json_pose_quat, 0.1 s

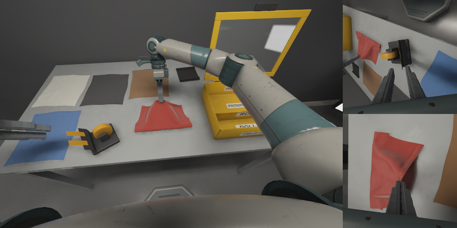R 602 2 929, -36 0 -93, 93 -2 -36, 2. L 394 428 1032, 29 -55 -79, -37 70 -62, 29. Base. Head -6 54. Camera 127 -4 1459, 58 -6 -81, -10 -100 0
{"right": {"position": [0.602, 0.002, 0.929], "rotation": [0.129, -0.702, -0.688, 0.128], "gripper": 0.002}, "left": {"position": [0.394, 0.428, 1.032], "rotation": [0.078, -0.227, 0.917, -0.318], "gripper": 0.029}, "base": [0.000, 0.000, 0.000], "head": [-0.099, 0.949]}

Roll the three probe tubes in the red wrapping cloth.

{"right": {"position": [0.608, 0.002, 0.910], "rotation": [0.156, -0.697, -0.683, 0.154], "gripper": 0.004}, "left": {"position": [0.395, 0.428, 1.032]}}
